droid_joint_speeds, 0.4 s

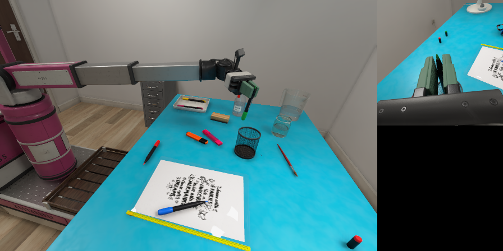R joints -6 96 244 269 -77 -62 -101, 1088 -38 246, 57 -80 -15, -81 -58 0, 12. Camera 1008 -644 453, -19 83 -53, 97 24 3

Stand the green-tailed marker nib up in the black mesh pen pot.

[0.03, -0.07, 0.030, 0.029, -0.38, 0.30, 0.00, 1.00]
